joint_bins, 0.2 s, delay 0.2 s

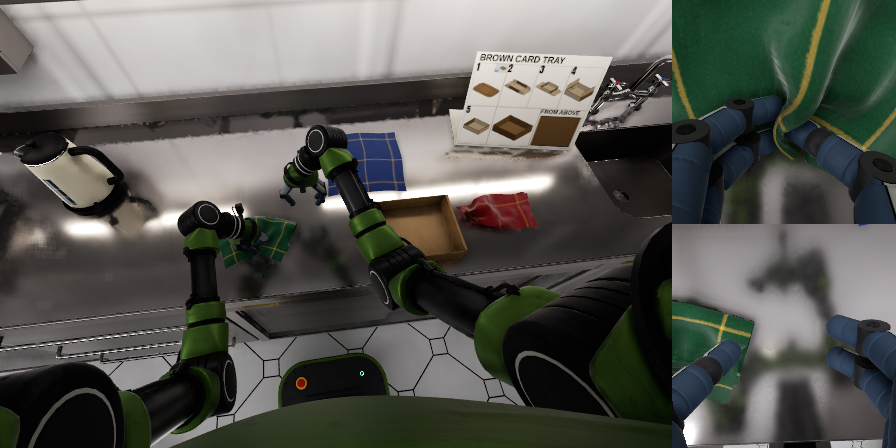R joints -17 26 78 38 -90 111, 598 8 101, -1 0 -100, 1 -100 0, 57, tips 0 -38 145, 12 36 147, -12 36 146. L joints 4 3 95 40 -92 90, 514 179 19, 12 0 -99, 4 -100 0, 0, tips 0 8 144, 12 -9 145, -12 -5 146. Torso joints 760. Base. Camera 99 -9 847, 48 -7 -88, -15 -99 0

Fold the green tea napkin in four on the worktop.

122 132 121 128 135 128 116 128 128 128 128 128 128 128 128 128 128 118 136 130 144 114 0 128 128 128 128 128 128 128 128 128 128 128 128 128
